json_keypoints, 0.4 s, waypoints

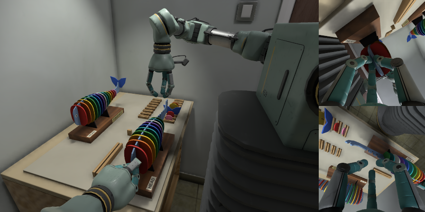R 420 -153 231, 0 0 -100, 1 100 0, 23, tips 0 -20 147, 17 10 146, -17 10 146. L 414 124 115, -1 -93 -36, 100 -1 -1, 0, tips 0 12 145, 5 -3 145, -5 -2 145. Base. Camera 252 441 472, 25 -86 -43, -96 -29 1
{"right": {"points": [419.5, -153.0, 351.1, 419.5, -174.5, 231.1, 419.8, -131.2, 231.1], "thumb": [0.0, -19.5, 146.9], "index": [17.2, 10.0, 146.5], "middle": [-16.9, 9.9, 146.4]}, "left": {"points": [415.9, 235.9, 158.6, 424.4, 123.9, 115.1, 404.4, 124.2, 115.2], "thumb": [0.0, 11.5, 145.2], "index": [4.8, -2.5, 145.1], "middle": [-5.1, -2.5, 145.0]}, "base": [0.0, 0.0, 0.000]}

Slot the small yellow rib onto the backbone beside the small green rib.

{"right": {"points": [421.6, -328.4, 292.3, 421.3, -350.2, 172.3, 421.5, -307.3, 172.2], "thumb": [0.0, -20.2, 146.6], "index": [17.1, 9.8, 146.5], "middle": [-17.6, 10.4, 146.0]}, "left": {"points": [415.8, 235.0, 158.7, 436.8, 122.9, 115.2, 391.7, 123.4, 115.5], "thumb": [0.0, -10.7, 131.2], "index": [-22.1, 13.0, 120.3], "middle": [21.9, 12.8, 120.3]}}
